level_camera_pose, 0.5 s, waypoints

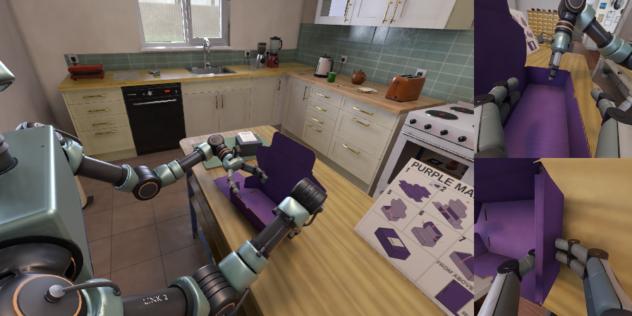R 163 582 526, -9 91 41, 59 38 -71, 6, tips 0 -12 145, 12 11 144, -12 10 146. L 63 507 655, 58 24 -78, -79 -4 -61, 113, tips 0 69 146, 12 -61 147, -12 -60 147. Base. Camera 1473, 1 52 85, 100 -3 0
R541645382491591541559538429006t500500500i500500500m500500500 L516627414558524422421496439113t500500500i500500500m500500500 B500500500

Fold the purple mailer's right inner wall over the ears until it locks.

R541646382490591541559538429000t500515493i500490496m500486494 L531624395557524421423483439093t500487500i500509499m500509499
